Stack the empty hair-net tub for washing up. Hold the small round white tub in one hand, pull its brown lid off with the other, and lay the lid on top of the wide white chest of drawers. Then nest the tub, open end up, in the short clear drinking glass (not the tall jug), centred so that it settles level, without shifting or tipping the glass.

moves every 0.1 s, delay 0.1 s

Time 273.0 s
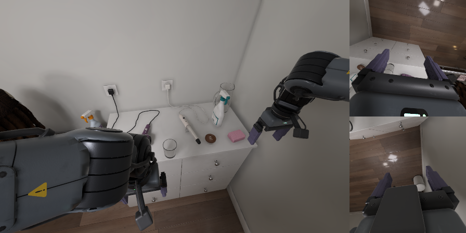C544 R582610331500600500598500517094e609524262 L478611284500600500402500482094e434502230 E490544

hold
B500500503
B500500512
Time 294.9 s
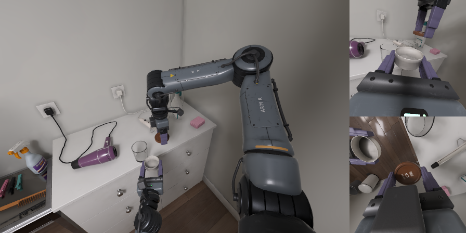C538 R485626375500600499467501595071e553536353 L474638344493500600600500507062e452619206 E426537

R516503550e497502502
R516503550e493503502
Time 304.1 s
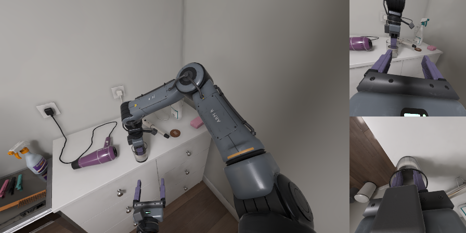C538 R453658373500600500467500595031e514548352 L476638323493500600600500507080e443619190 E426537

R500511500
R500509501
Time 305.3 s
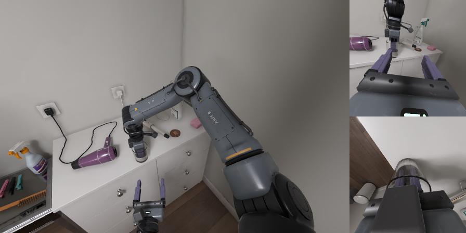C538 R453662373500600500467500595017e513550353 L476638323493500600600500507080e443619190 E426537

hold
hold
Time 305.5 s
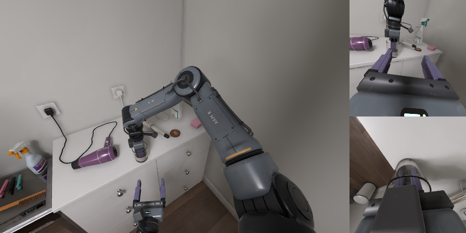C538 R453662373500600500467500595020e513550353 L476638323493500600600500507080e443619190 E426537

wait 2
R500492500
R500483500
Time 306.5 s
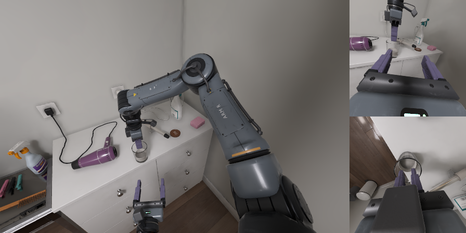C538 R453639373500600501467499594020e519537349 L476638323493500600600500507080e443619190 E426537

R500470500
R500480500
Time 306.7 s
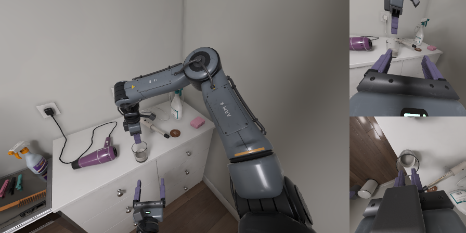C538 R453629373500600501467499595042e520534347 L476638323493500600600500507080e443619190 E426537

R500490500
hold
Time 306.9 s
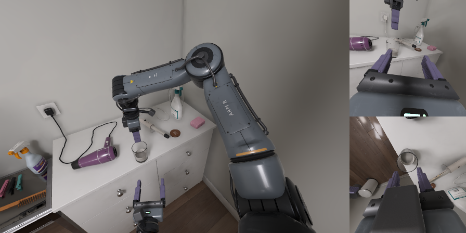C538 R453627373500600501467500595060e520533347 L476638323493500600600500507080e443619190 E426537

R500500500
hold
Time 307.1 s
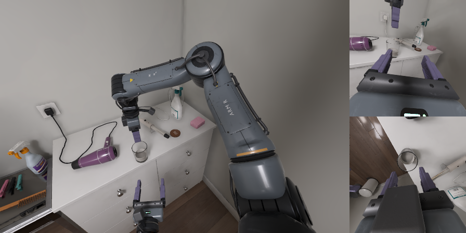C538 R453627373501600501467500595060e520533347 L476638323493500600600500507080e443619190 E426537

hold
hold
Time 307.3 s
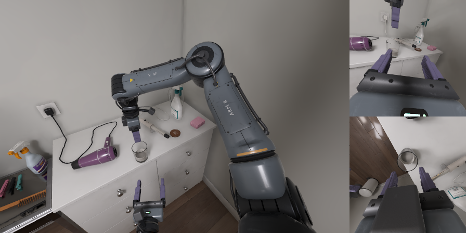C538 R453627373501600501467500595060e520533347 L476638323493500600600500507080e443619190 E426537

hold
hold
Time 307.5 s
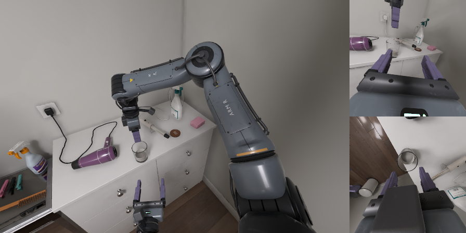C538 R453627373501600501467500595060e520533347 L476638323493500600600500507080e443619190 E426537

hold
hold
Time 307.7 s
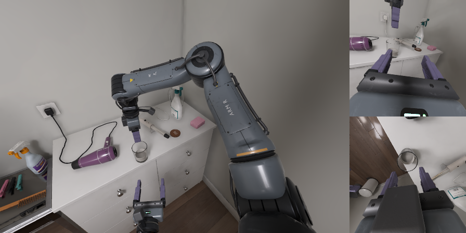C538 R453627373501600501467500595060e520533347 L476638323493500600600500507080e443619190 E426537

done
